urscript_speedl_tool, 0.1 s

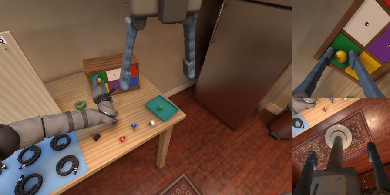R 24 175 238, 0 100 0, 96 0 27, 124. L -260 481 623, -36 -1 93, 45 88 18, 34. Camera 1430, 0 70 71, 100 0 0

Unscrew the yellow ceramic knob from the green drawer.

speedl(in_tool([0.000, 0.000, 0.000, 0.00, 0.00, 0.00]), a=5) # right
rq_move(0) # right
speedl(in_tool([0.004, 0.002, 0.002, 0.00, -0.07, 2.02]), a=5) # left
rq_move(184) # left
